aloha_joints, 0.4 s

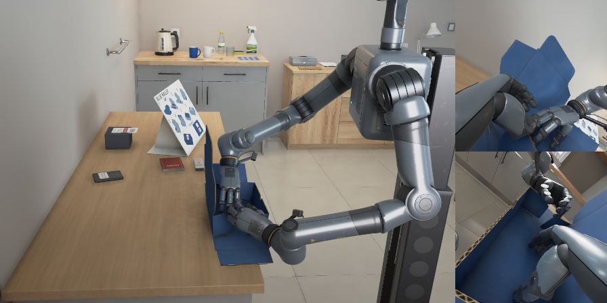R joints 37 29 -57 88 73 -57 -52, 500 23 818, 6 2 -100, -14 99 1, 79, tips 17 -2 123, 28 93 124, 6 94 125, -17 94 121. L joints -20 13 4 97 125 -51 -41, 449 155 890, 28 -96 -8, -91 -23 -34, 14, tips 19 -35 121, 25 -64 124, 6 -67 124, -15 -70 121. Torso joints 737. Base. Camera 384 1426 1519, 9 -94 -34, -99 -10 3
[-0.348, 0.227, 0.065, 1.690, 2.182, -0.883, -0.707, 0.15, 0.019, -0.035, 0.121, 0.025, -0.064, 0.124, 0.006, -0.067, 0.124, -0.015, -0.070, 0.121, 0.650, 0.498, -0.992, 1.531, 1.274, -0.986, -0.908, 0.83, 0.017, -0.002, 0.123, 0.028, 0.093, 0.124, 0.006, 0.094, 0.125, -0.017, 0.094, 0.121, 0.737, 0.000, 0.000, 0.000]

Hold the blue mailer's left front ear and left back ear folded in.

[-0.328, 0.224, 0.067, 1.644, 2.225, -0.899, -0.786, 0.29, 0.017, -0.025, 0.123, 0.025, -0.069, 0.125, 0.006, -0.070, 0.124, -0.015, -0.071, 0.121, 0.647, 0.484, -1.001, 1.491, 1.283, -0.977, -0.938, 0.80, 0.017, 0.001, 0.123, 0.028, 0.094, 0.125, 0.006, 0.094, 0.125, -0.017, 0.094, 0.121, 0.736, 0.000, 0.000, 0.001]
